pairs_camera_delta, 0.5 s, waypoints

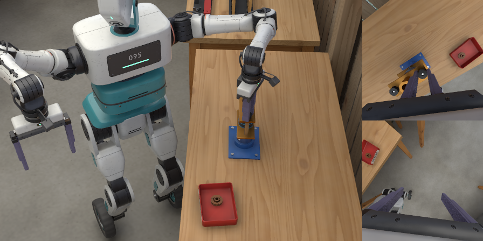R -380 103 1484, 2 71 70, -89 33 -31, 128. L 236 -21 1822, 2 71 70, -48 62 -62, 29. Camera 2301, -2 -71 -70

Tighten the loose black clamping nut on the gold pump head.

R: position x=+0 y=+0 z=+0 rotation rx=+0.0 ry=+0.1 rz=+0.1 | L: position x=+0 y=-1 z=-1 rotation rx=+1.5 ry=+44.3 rz=+43.5 grip=-29
